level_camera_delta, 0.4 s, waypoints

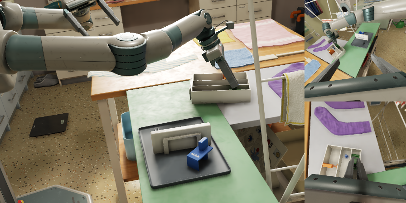R 233 556 1088, 44 90 -6, -16 1 -99, 11. L -228 337 1213, 56 62 -55, -75 10 -66, 128. Camera 627, -6 48 87, 99 11 0

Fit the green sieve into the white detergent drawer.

R500500500500500500523 L500500500
